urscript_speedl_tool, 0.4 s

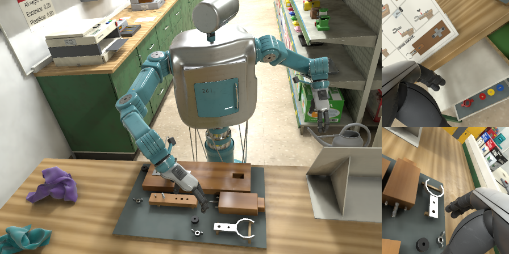R -94 703 597, 0 100 1, 79 1 -62, 96, tips 15 -12 123, 21 106 124, 4 106 126. L 432 730 978, -1 99 13, -5 -13 99, 96, tips 15 12 123, 21 -106 124, 4 -106 125. Base. Camera 812, -8 58 81, 99 13 0

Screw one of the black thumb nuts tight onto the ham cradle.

speedl(in_tool([-0.012, 0.025, 0.059, -0.01, -0.01, -0.18]), a=5) # right
rq_move(1) # right
set_thumb([0.000, 0.000, 0.000]) # right
set_index([0.000, 0.000, 0.000]) # right
set_middle([0.000, 0.000, 0.000]) # right
speedl(in_tool([0.000, 0.000, 0.000, 0.00, 0.00, 0.00]), a=5) # left
rq_move(0) # left
set_thumb([0.000, 0.000, 0.000]) # left
set_index([0.000, 0.000, 0.000]) # left
set_middle([0.000, 0.000, 0.000]) # left
set_base([0.000, 0.000, 0.000])
